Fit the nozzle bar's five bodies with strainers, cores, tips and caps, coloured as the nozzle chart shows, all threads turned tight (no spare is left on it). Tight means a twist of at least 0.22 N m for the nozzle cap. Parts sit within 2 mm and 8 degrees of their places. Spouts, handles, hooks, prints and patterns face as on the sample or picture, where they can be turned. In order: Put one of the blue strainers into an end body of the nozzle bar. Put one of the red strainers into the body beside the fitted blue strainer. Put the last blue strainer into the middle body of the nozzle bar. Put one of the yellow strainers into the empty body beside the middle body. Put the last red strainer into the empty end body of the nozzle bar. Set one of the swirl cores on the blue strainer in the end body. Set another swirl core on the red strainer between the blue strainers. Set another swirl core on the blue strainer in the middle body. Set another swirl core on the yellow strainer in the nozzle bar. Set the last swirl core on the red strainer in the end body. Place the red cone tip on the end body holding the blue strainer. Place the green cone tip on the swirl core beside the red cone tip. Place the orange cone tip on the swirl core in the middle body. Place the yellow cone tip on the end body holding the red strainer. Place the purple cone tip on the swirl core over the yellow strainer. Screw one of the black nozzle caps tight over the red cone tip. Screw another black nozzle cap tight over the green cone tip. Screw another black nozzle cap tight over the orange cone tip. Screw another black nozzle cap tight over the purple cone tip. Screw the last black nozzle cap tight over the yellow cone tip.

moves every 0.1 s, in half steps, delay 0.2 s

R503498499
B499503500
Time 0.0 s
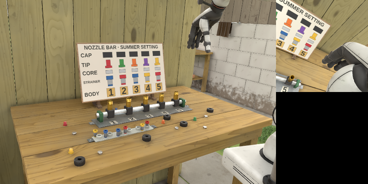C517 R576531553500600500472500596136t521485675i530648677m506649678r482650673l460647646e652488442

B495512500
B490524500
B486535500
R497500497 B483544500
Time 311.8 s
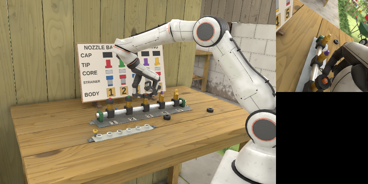C517 R515598544503600501592497538023t522536655i524596656m509564589r486561580l469560573e563509464

R503496499502408501500m500500509r500499505l501499504
R502498501501408503500m500499508
R502498501501410503500r500500503l500500502
R502496501501412503500t501500500r500500503
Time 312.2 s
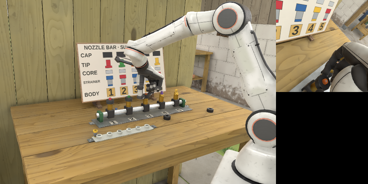C517 R515598545502600502543498590021t523537655i524596656m509562603r486557588l470556580e580495452

R504496500503420503500m500500501r500500503l500500502
R504496500501430503500r500500503l501500502
R502496501501438503500r500500503l501500502
R501496503500450504500l501500502
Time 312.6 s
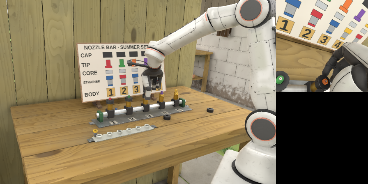C517 R515598545501600502490498599021t524537655i524596656m509562605r486557591l469556582e590491446

R502498501500458504500l500499502
R502498501501462503500
R502496501499466502500
R504496502499468502500
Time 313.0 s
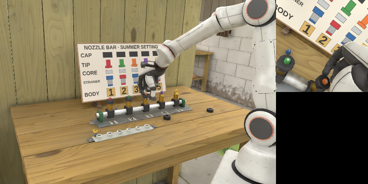C517 R515598545499600503451498587021t524537655i524596656m509562605r486557594l470555585e595490445

R502498501499470502500
R503500499499470502500
R502498501499468502500
R500498500499466502500
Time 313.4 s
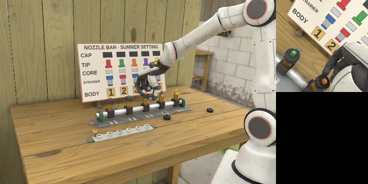C517 R515598545499600502434498575021t524537655i524596656m509562605r486557594l469555585e596490446

R500498500499462502500
R500500500499458502500
R499496502499452502500
R500498500497446501500
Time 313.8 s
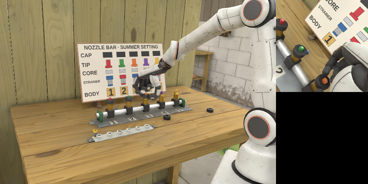C517 R515598545499600502416498554021t524537655i524596656m509562605r486557594l469555585e596491449

R500498500497440501500
R500500500497430501500
R500500500497420501500
R498500499497414501500
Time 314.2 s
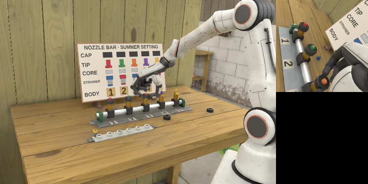C517 R515598545498600501401498514021t524537655i524596656m509562605r486557594l469555585e593494458

R500500500496410500500t500501500i500499500
R501500498496410498500t500505500i500495500
R501502498496412498500
R499500497497432497500i500495500
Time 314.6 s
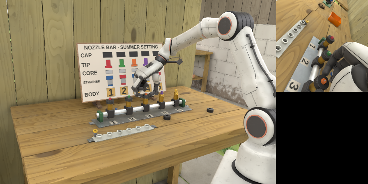C517 R514598545497600500418498442019t524538655i524595656m509562605r486557594l469555585e584507479

R499500497497464497500t500498500i500499500
R502500496497506497500t500501499i501497499m500500499r500500499l501501499
R505500498496548498500t500504498i501495498m500500496r500500496l501501496
R504498500498576499500t501506498i501495498m500499495
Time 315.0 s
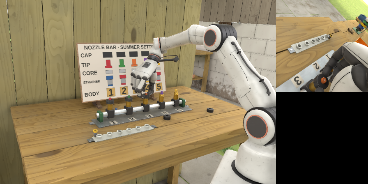C517 R514598545498600499440498420017t524539655i524592657m509562605r486557594l470555585e578515485

R504498500500588500500t501506498i500495498m500500495r500500496l501501496
R505498498502592501500t502507498i501494497m500500495r500500496l501501496
R505496498502592501500m500500496r500500496
R503496497504590502500t502508498i501493498m500500496r499501496l500501497
